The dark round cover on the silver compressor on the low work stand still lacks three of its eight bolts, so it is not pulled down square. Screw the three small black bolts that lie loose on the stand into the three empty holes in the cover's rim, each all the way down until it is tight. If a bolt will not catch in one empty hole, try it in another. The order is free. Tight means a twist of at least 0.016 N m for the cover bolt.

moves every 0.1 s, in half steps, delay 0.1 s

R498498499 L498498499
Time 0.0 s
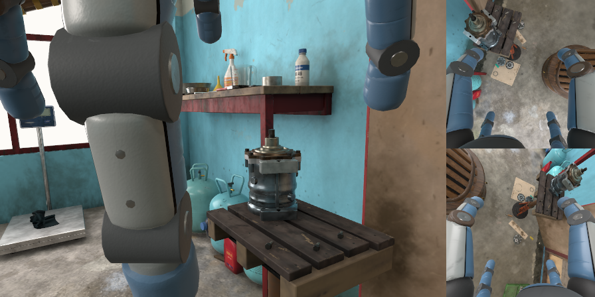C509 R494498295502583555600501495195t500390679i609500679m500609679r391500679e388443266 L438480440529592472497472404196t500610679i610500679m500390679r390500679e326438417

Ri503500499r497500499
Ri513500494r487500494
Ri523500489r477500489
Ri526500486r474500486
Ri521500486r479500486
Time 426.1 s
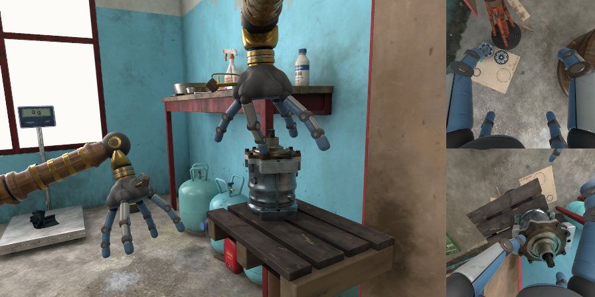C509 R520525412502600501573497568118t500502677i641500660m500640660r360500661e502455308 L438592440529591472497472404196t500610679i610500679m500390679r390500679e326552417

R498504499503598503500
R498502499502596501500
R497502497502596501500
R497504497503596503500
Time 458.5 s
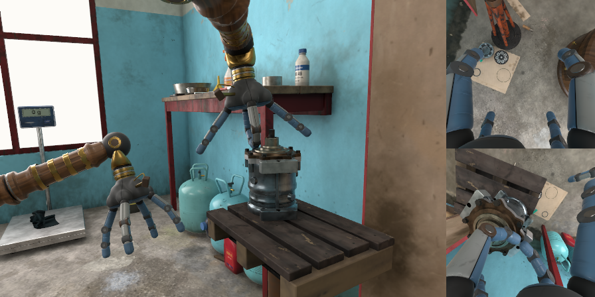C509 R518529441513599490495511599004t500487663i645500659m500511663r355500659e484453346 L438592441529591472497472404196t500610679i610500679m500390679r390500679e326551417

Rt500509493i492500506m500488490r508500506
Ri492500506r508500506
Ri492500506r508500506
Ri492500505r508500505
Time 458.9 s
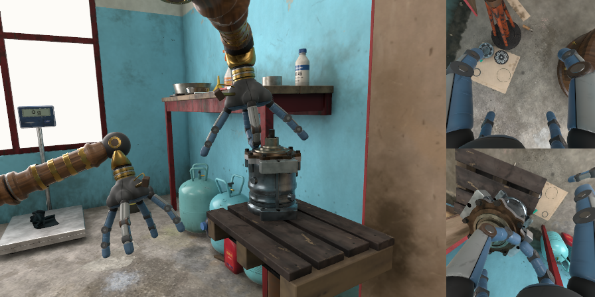C509 R518529441513599490495511599004t500487664i634500667m500511663r366500667e484453346 L438592441529591472497472404196t500610679i610500679m500390679r390500679e326551417

Ri492500505r508500505
Ri494500504m500488491r507500504
Ri493500504r507500504
Ri496500502r506500503
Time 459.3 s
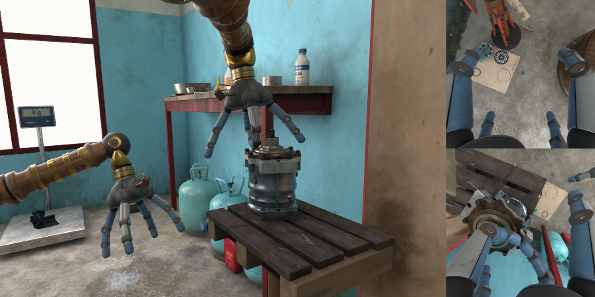C509 R518529441513599490495511599004t500487664i626500673m500511663r375500673e484453346 L438592441529591472497472404196t500610679i610500679m500390679r390500679e326551417

R498498499501504498500
R498498499501514498500i498500501r504500502
R498498499502524501500i497500501r504500502
R498498499502528501500
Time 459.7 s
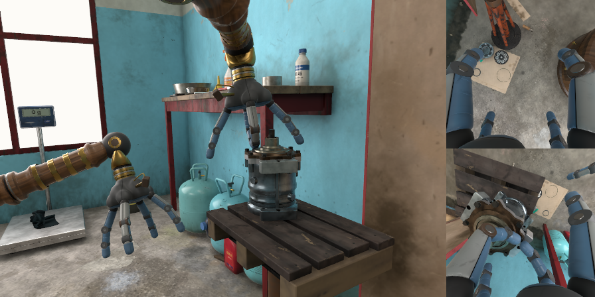C509 R518529441513599490500510599004t500487664i622500675m500511663r380500675e484454346 L438592441529591472497472404196t500610679i610500679m500390679r390500679e326551417

R498498499500528500500i497500501e485496518
R498498499500528500500i496500501m498488491r502500500
R498498499500526500500
R497498500500526500500
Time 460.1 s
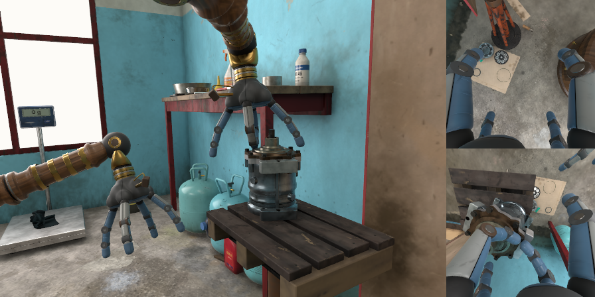C509 R518529440510599487523510597004t500487664i616500677m502511663r384500677e482453349 L438592441529591472497472404196t500610679i610500679m500390679r390500679e326552417

R498498499500528500500
R498498499500528500500
R498498499500524500500
R498498499501514498500t500510492m496490492
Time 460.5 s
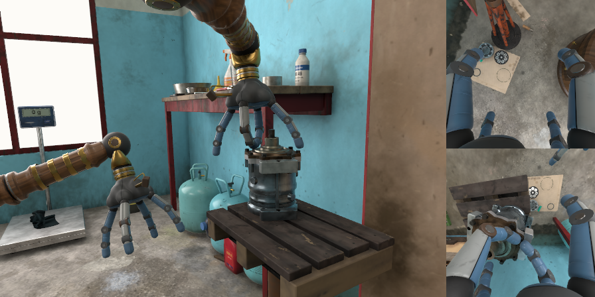C509 R518529440507599485542511590004t500487664i615500677m502510663r384500677e479454352 L438592441529591472497472404196t500610679i610500679m500390679r390500679e326552417

hold
R498498499500500500500
hold
hold
